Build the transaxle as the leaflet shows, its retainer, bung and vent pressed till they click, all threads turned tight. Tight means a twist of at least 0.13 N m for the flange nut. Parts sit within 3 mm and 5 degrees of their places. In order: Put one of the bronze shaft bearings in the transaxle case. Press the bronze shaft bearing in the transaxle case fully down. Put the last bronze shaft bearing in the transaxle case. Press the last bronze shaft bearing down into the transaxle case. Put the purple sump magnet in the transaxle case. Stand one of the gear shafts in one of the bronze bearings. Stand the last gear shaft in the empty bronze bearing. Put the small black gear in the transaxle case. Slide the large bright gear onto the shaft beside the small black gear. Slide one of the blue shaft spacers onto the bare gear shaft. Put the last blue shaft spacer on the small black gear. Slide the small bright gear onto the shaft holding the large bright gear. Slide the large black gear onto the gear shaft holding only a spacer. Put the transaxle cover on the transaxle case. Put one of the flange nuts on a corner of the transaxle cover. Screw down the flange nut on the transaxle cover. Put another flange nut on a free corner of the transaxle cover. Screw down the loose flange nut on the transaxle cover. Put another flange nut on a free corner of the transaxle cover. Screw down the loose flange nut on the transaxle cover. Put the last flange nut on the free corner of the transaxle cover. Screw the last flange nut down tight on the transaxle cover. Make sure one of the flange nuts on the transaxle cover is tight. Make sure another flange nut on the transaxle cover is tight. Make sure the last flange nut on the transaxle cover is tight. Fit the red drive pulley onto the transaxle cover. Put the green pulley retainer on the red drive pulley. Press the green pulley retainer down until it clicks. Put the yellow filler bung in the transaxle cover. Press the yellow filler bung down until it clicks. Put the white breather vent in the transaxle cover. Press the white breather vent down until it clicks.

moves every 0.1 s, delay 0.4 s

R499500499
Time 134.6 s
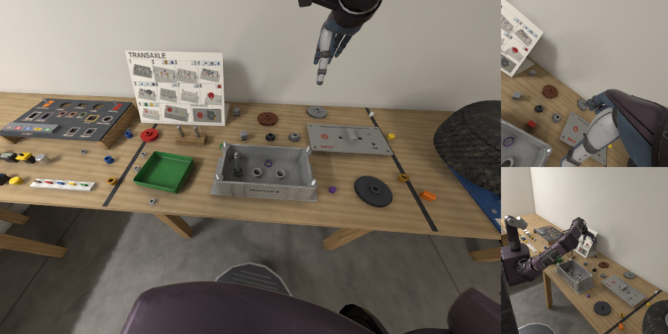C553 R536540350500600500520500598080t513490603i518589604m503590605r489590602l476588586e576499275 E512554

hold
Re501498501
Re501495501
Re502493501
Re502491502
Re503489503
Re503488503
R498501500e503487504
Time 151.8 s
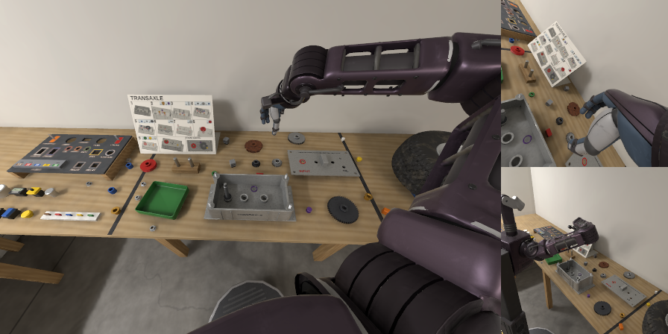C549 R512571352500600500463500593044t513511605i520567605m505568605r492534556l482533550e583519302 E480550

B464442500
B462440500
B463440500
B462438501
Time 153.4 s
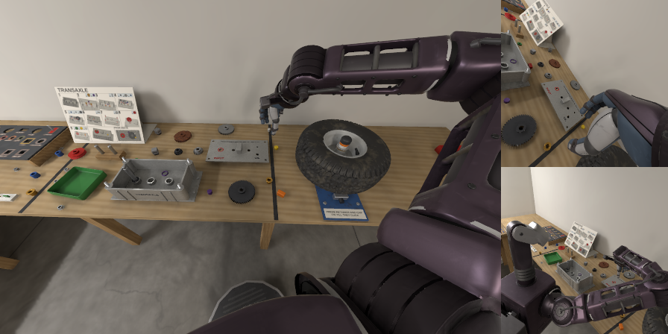C549 R511571352500600500463500593044t513511605i520567605m505568605r492534556l482533550e581519302 E480550

B494490500
hold
hold
R497502500
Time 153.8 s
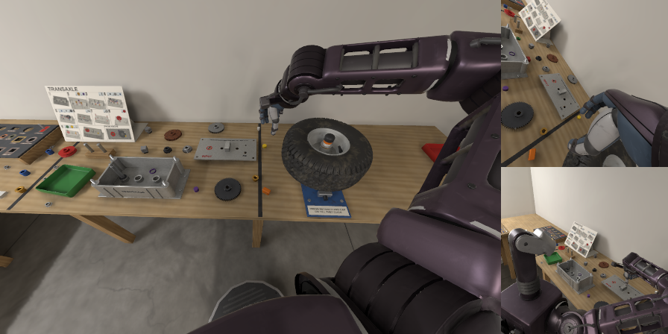C549 R511571352500600500463500593044t513511605i520567605m505568605r492534556l482533550e581519302 E480550

R497511502500502500500e500508504
R498522505500504500500e498516510
R495536509500505500500e494525517
R492545512500507500500e489530521
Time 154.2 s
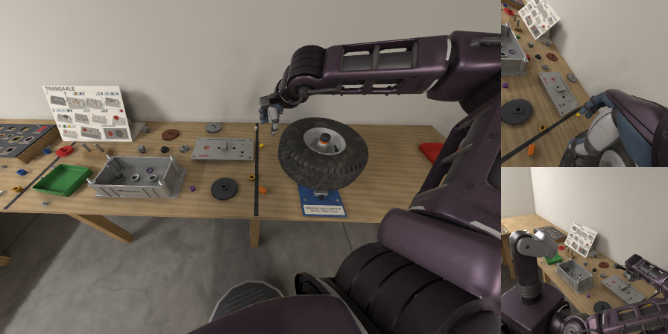C549 R511571352500600500463500593044t513511605i520567605m505568605r492534556l482533550e581519302 E480550

R490551512500508500500e485528521
R490551512501508500500
R490551512501508500500
R491551512500508500500
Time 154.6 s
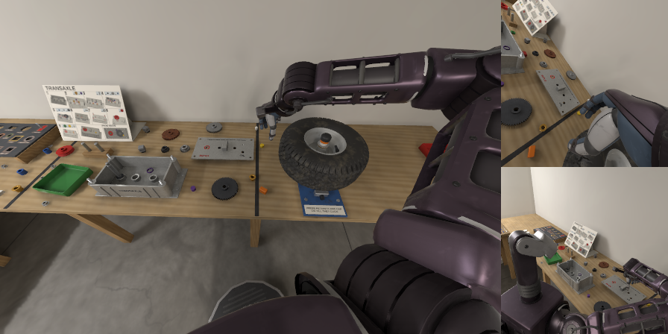C549 R510580354500600500468500595044t513511605i520567605m505568605r492534556l482533550e580525307 E480550

R491552512500508500500
R491552512501508500500
R491551512501508500500
R491550512501508500500e471528511
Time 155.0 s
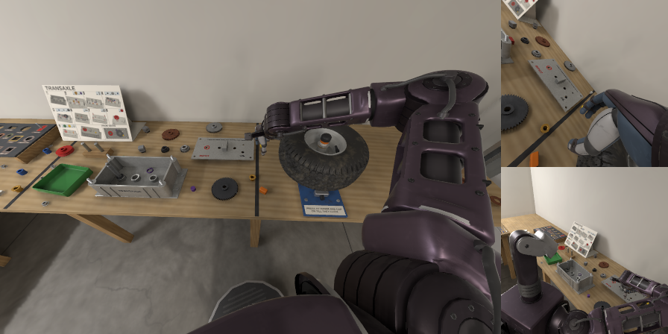C549 R506602360500600500479500598044t513511605i520567605m505568605r492534556l482533550e572535315 E480550

R492546511501507500500
R493541510501506500500
R494534507500505500500
R496526505500504500500
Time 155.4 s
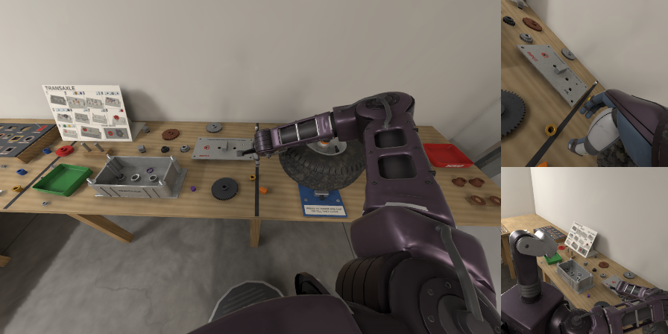C549 R503622364500600500489501599044t513511605i520567605m505568605r492534556l482533550e561548322 E480550

R497517502
R498511500501501500500
R499506499
R500503499
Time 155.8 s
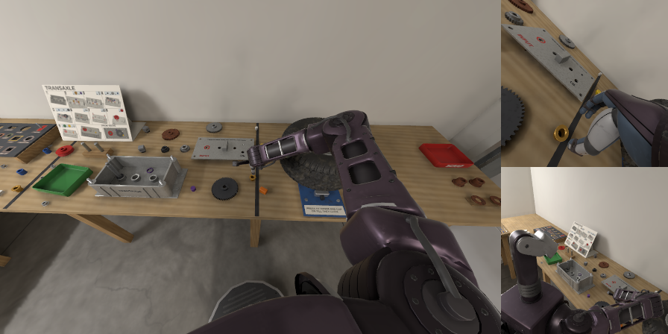C549 R500643370500600499500501600044t513511605i520567605m505568605r492534556l482533550e551559324 E480550

hold
R499500499
hold
hold
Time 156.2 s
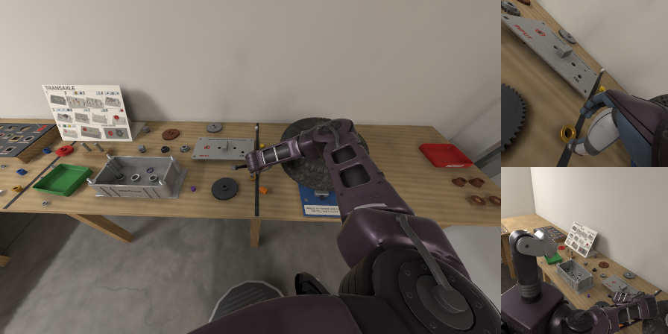C549 R500649371500600500502500600044t513511605i520567605m505568605r492534556l482533550e548563324 E480550

hold
hold
R500499498
R501499498
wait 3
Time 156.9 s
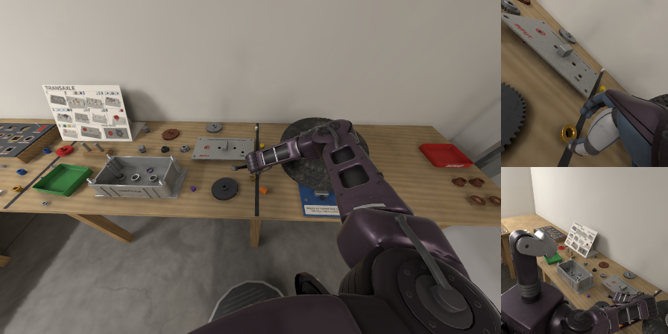C549 R499649371500600500502500600044t513511605i520567605m505568605r492534556l482533550e548564324 E480550

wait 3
R500508498
R501516498
R500519498
R500518498
R500514499
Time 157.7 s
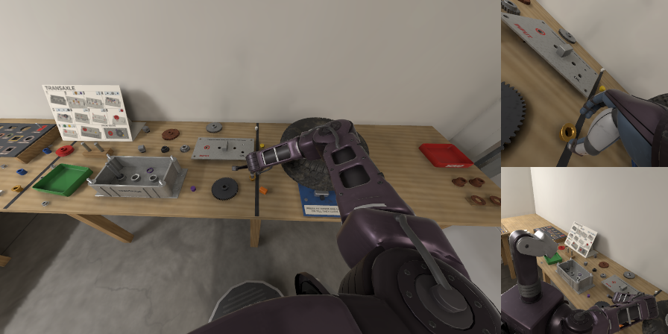C549 R500649371500600500502500600044t513511605i520567605m505568605r492534556l482533550e548563324 E480550

R500510499
R499506498
R499504499
hold
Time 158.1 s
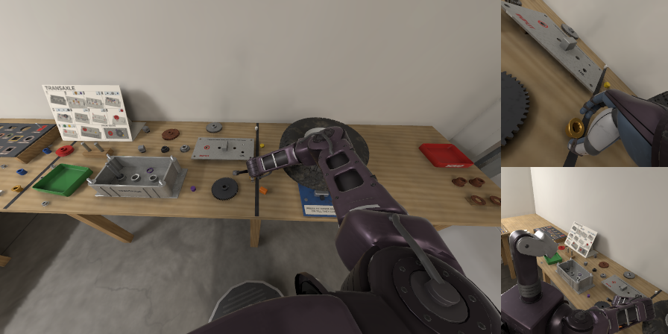C549 R500657370500600500502500600044t513511605i520567605m505568605r492534556l482533550e546569323 E480550

hold
hold
Rt500512500i500488500m500488500
hold
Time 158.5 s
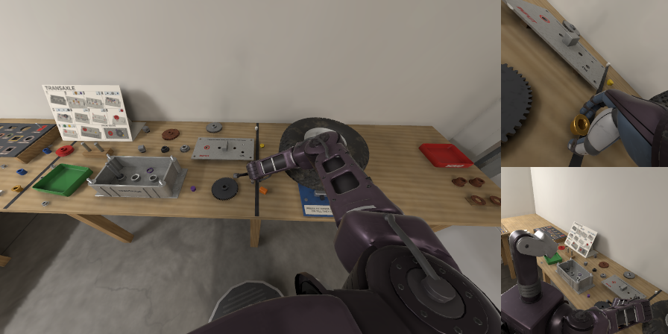C549 R500660370500600500502500600044t513511605i520567605m505568605r492534556l482533550e545571323 E480550

Rt500508500i500495500m500492500
Rt500506499i500497499m500497499r500500499
Rt501512497i500494498m500495498r500500498l500500498
Rt501517495i499490498m500492497r500500497
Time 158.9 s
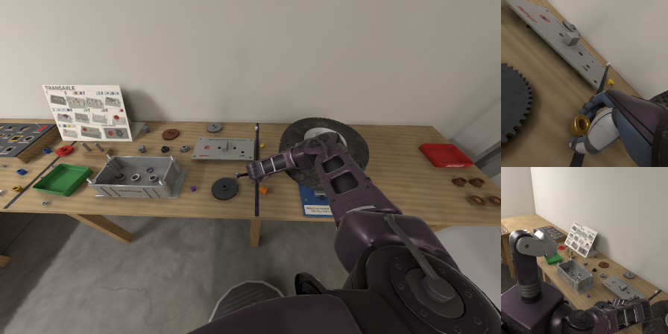C549 R500660370500600500502500600033t513516605i520561606m505562606r492534556l482533550e544571323 E480550

hold
Rt501514496i499490498m500493498r500500498l501500498
Rt501509498i499493498m500496499r500500498
Rr500500498l501501498
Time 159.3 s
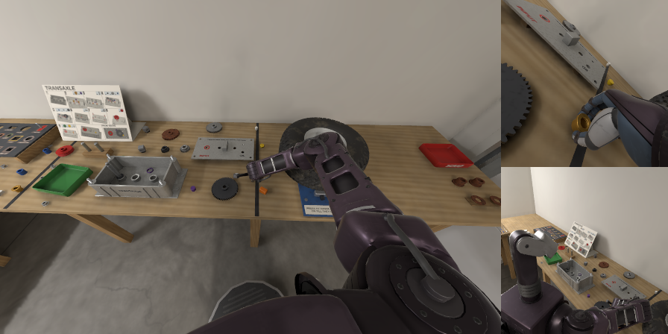C549 R500660370500600500502500600019t513524604i520556605m505555605r492534554l482533549e544571323 E480550

Rt501508498r500500498l500500498
R500493499t501507498i499495499m500497499r500500498l500500498
R500482498t501506498i499496499m500498499r500500498l500500498
R499469498r500501498
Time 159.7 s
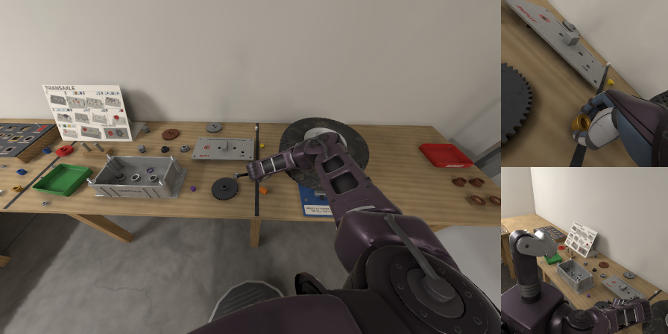C549 R500660370500600500502500600017t512525604i520555605m505555605r492533552l483533547e544571323 E480550

R499458499l500501499
R499453499t502510498i499494499m500496499r500501499
R499454499t502513497i499492498m500495498e511469502
R499461499t502515496m499494498r500501499l500501499e508472501
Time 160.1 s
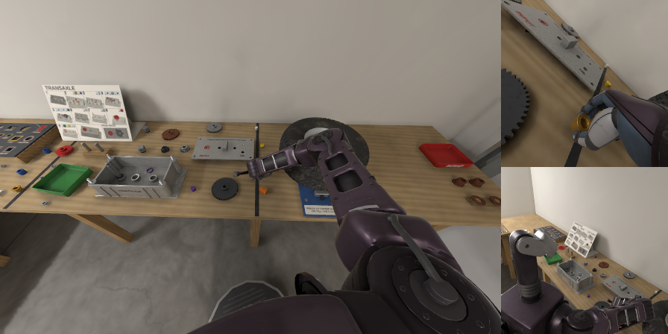C549 R500656370500600500502500600018t512524604i520555605m505555605r492533549l482533544e546569323 E480550

R499469499i499491497
R500477499t501512496i499492497m500495498
R500484499t501510497i499493498m500496498r499501499
R499490498t501509498m500497499
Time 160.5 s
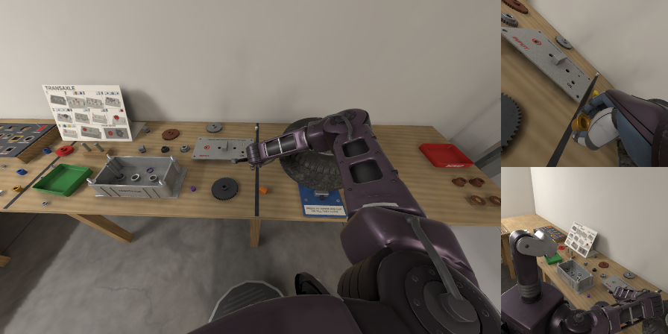C549 R500637370500600500502500600018t513524604i520555605m505554605r492534548l482534543e552557324 E480550

R499493499t501511497m500496499
R499496499t501512497i499492498
hold
Rt501511497
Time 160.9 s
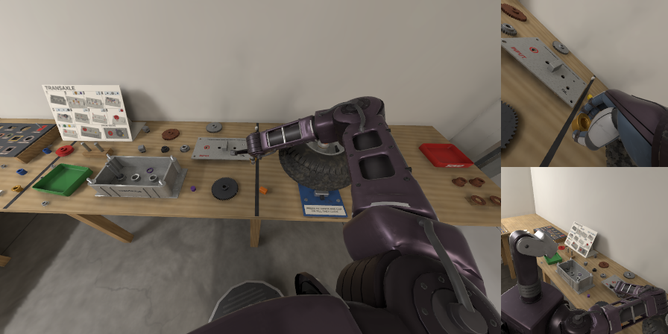C549 R500628370500600500502500600017t513525604i520555605m505554604r492536547l482535543e554550324 E480550

Rt501509497i498493498m500496498
Rt501508498m500497499
Rt501507498i499494498 B500502500
Rt501510498m500497499 B503508500
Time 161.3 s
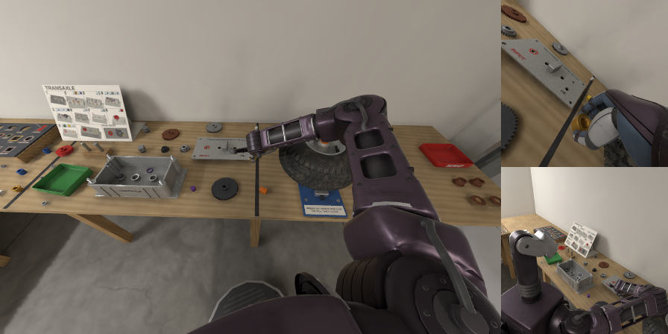C549 R500627370500600500502500600017t513525604i520555605m505554605r491536547l482535543e554549324 E480550

Rt501512497i499493498m500496498 B507518500
Rt502513496i499492498m500495498 B511529500
B514538500
Rt501509498i499493499m500497499 B518546500
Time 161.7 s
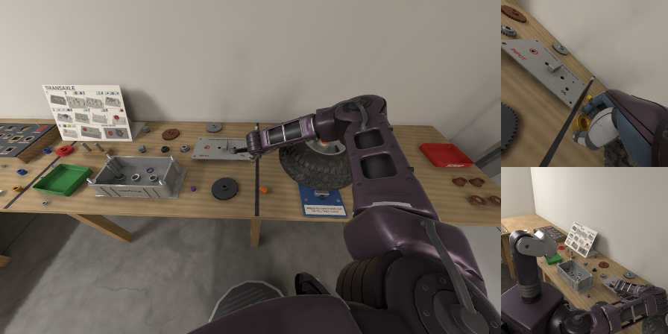C549 R500627370500600500502500600018t513524604i520555605m505554605r491536547l482535543e554549324 E480550

Rt500506498i499494498m500498499 B520553500
B522558500
Rt501505499i499495499 B523560500
Rt501508498 B524563500
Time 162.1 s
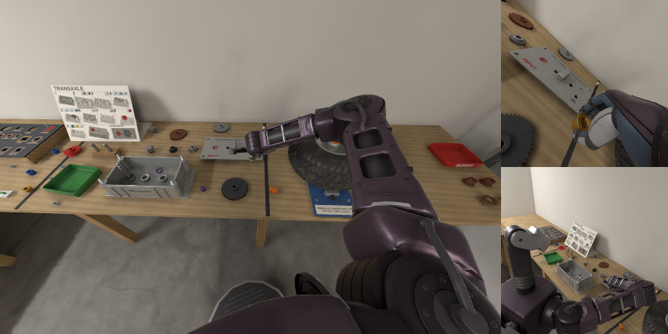C549 R499627370500600500502500600017t513525604i520556605m505554604r491536547l482535543e556549324 E480550

Rt502510498i498494499m500497499 B523563500
B523562500
Rt501510498i499492498m500496499 B523559500
Rt501509498 B521554500
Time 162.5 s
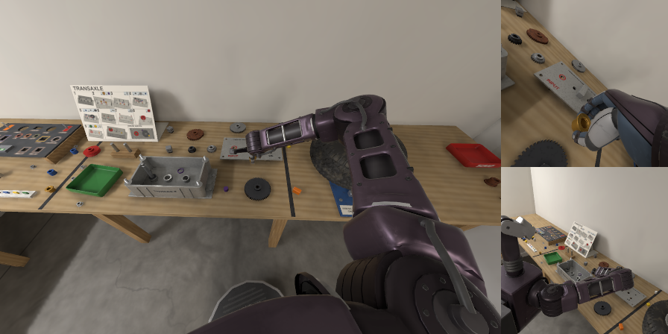C549 R500627370500600500502500600018t513524604i520555605m505554604r491536547l482535543e557549324 E480550

Rt500508498i499493498m500497499 B518548500
Rt500507498i499494498m500498499 B516542500
Rt500505499i499495499m501499500 B513534500
Rt501505499i499496499r500500501l500500501 B509524500
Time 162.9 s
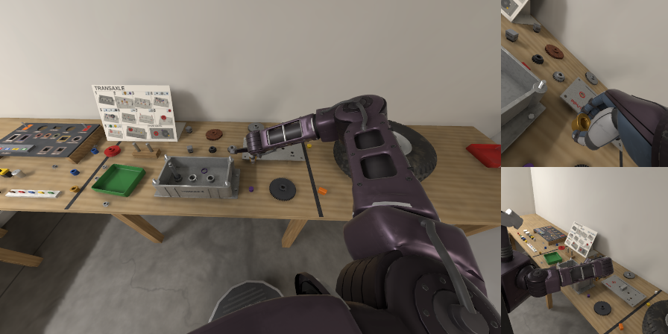C549 R500627370500600500502500600018t513524604i520555605m505554604r491536547l482535543e558549324 E480550

B505514500
Rt501504499r500500502l500500502
Rm500499499
Ri500497499r500499501l501499501
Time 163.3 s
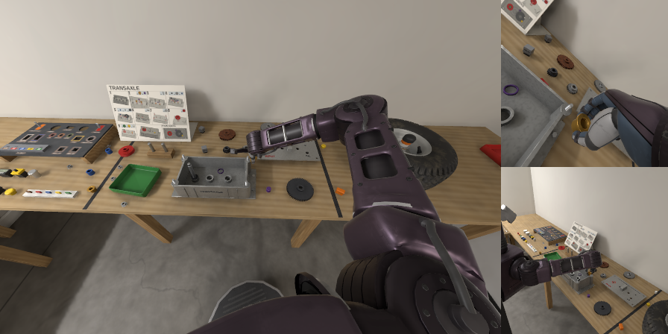C549 R501627370501600500502500600018t513523604i520555605m505554605r491536547l482535543e557549324 E480550

Rt501505499r500499501l501499501
Rt501508498i499495499m499498499
Rt501510498i499494499m499496499r500501499l500500499
Rt501511497i499493498r500501498
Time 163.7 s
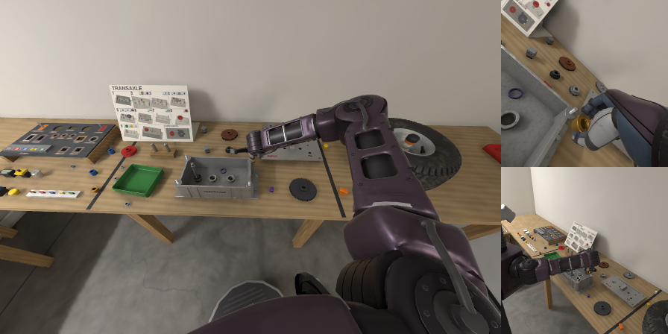C549 R500627370500600500502500600019t513523604i520555605m506554605r491536549l482535544e554549324 E480550

Rt501510498
Rt501508498i499494498r500501498l500501499
Rt501507498m500498499
Rt501506499i499495499
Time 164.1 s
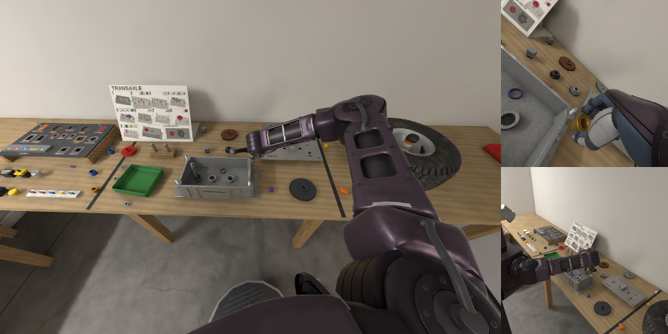C549 R500627370500600500502500600018t513524604i520555605m505554605r491535549l482534545e555549324 E480550

R492501498501498500500
R482505496501495499500t501508499
R469509495502491498500t501507499
R459513495502487498500t501506499i499496499m500499500
R454515493502485498500t500504499r500499501l501500501
